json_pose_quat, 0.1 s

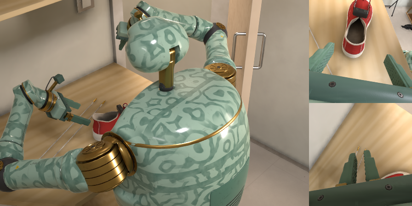R 508 -283 263, 58 -9 -81, -57 -76 -32, 15. L 460 -13 133, -30 -72 -62, -92 38 0, 96. Base. Camera -557 746 1041, 55 -61 -57, -75 -66 -1
{"right": {"position": [0.508, -0.283, 0.263], "rotation": [0.065, -0.887, 0.342, -0.302], "gripper": 0.015}, "left": {"position": [0.460, -0.013, 0.133], "rotation": [0.361, 0.500, -0.749, 0.242], "gripper": 0.096}, "base": [0.000, 0.000, 0.000]}

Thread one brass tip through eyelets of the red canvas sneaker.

{"right": {"position": [0.541, -0.276, 0.216], "rotation": [0.047, -0.876, 0.432, -0.209]}, "left": {"position": [0.474, -0.036, 0.110], "rotation": [0.337, 0.503, -0.763, 0.227]}}
